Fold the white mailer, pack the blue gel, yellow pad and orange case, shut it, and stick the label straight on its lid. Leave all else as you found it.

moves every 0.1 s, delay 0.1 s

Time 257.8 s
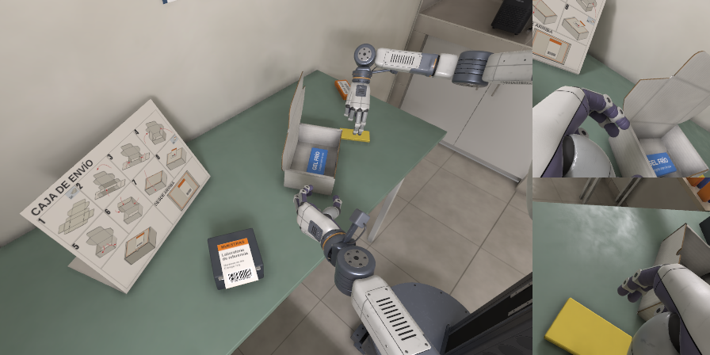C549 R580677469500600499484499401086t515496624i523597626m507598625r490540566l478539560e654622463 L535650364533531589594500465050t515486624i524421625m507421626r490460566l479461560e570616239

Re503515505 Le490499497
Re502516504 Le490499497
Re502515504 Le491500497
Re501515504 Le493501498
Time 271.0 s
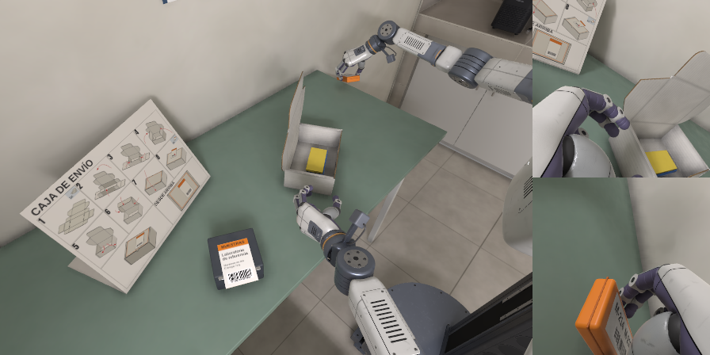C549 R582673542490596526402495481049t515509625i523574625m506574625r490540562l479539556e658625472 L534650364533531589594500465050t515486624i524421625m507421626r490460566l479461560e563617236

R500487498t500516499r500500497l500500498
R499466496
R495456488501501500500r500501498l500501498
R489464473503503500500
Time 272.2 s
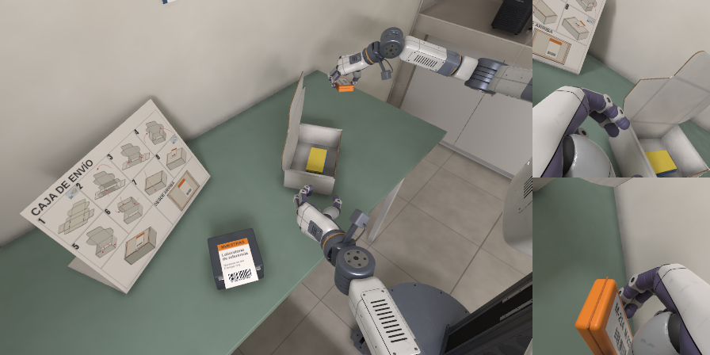C549 R567658502494591541400495496049t515509625i523573625m506574625r490542556l478542551e673632472 L535650364533531589594500465050t515486624i524421625m507421626r490460566l479461560e563617236

R476500441505506501500
R476500441505507501500
R477500442506507501500
R477500442506507501500
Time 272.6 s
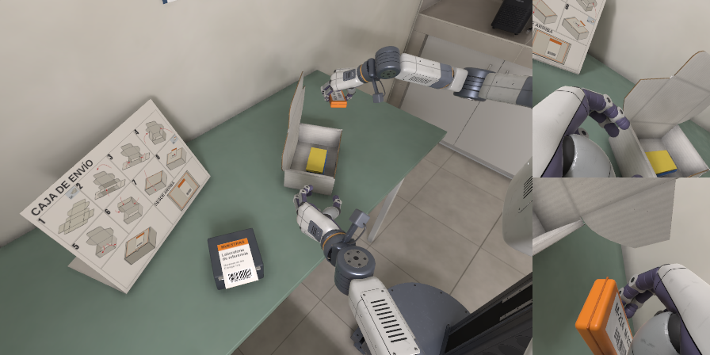C549 R559658479496588548400493505049t515509625i523573625m506574625r490542556l478542551e665637469 L535650364533531589594500465050t515486624i524421625m507421626r490460566l479461560e563617236

R477500441506507501500
R476500441506507501500
R476501441506506501500
R476501441506506500500e452507469
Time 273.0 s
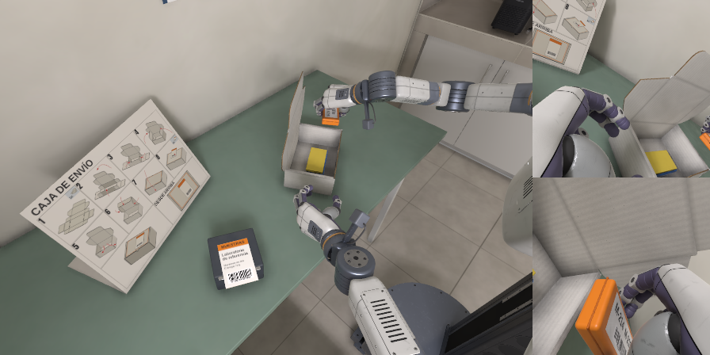C549 R550658457500584555401491513049t515509625i523573625m506574625r490542556l478542551e649643461 L535650364533531589594500465050t515486624i524421625m507421626r490460566l479461560e563617236

R478502443505506500500e454504467
R479505447505506501500e458503466
R483514456504505501500
R488528470503503500500
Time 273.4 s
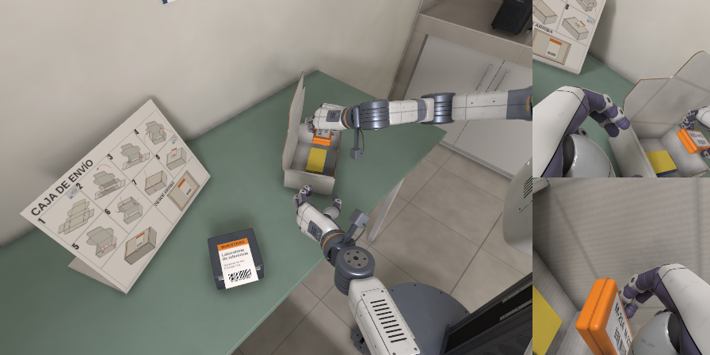C549 R542660435503580560403489520049t515509625i523573625m506574625r490542556l478542551e632646448 L534650364533531589594500465050t515486624i524421625m507421626r490460566l479461560e563617236

R494538485502502500500
R498544495
R500539499
R501532500
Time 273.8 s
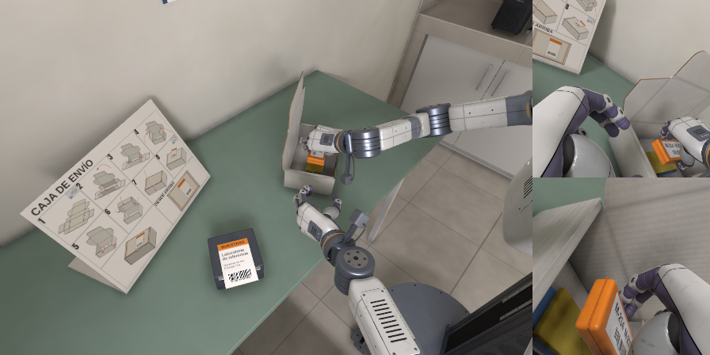C549 R540674429505578562403488523049t515509625i523573625m506574625r490542556l478542551e629651440 L535650364533531589594500465050t515486624i524421625m507421626r490460566l479461560e563617236

R501522500
R500510500e502501501
hold
hold
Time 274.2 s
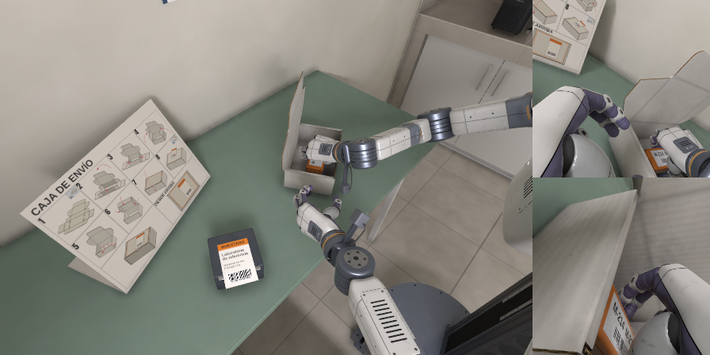C549 R540681429505578562403488523049t514509624i523573625m506574625r490542556l478542551e631654439 L535650364533531589594500465050t515486624i524421625m507421626r490460566l479461560e563617236

hold
Rt502513499i500494499m500494499r500501500
Rt501505500i500498500m500498500
Rt500499500i500501500m500501500r500499500
Rt500497500i500503500m500503500r500499500
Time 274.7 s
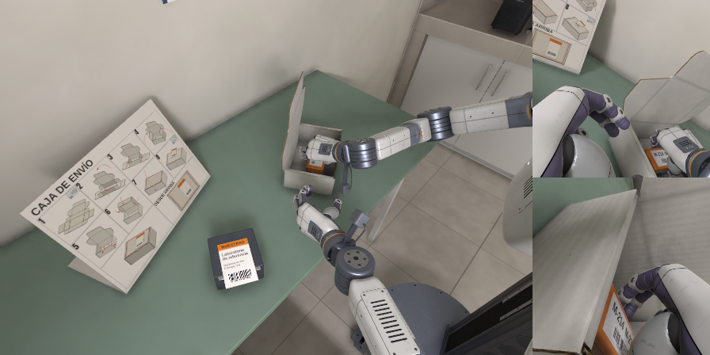C549 R540681429505578562403488523051t514509624i524574625m506575625r490543556l478542551e631654439 L535650364533531589594500465050t515486624i524421625m507421626r490460566l479461560e563617236

Rt500495500i500505500m500505500
Rt501492500i500514500m500513500r500498502l500499501
R500500500t501496500i500512500m500511500r500499506l501498505
Rt501502500i500507500r500499505l500498504
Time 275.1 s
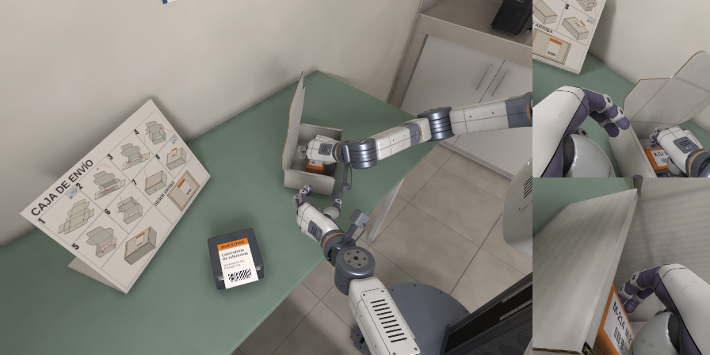C549 R540681429505578562403488523063t514503624i524581626m506582625r490541557l478542551e631654439 L535650364533531589594500465050t515486624i524421625m507421626r490460566l479461560e563617236

Rl501498506
Rr500500502
Rr500500502l501500504
Rr500500502l500500502
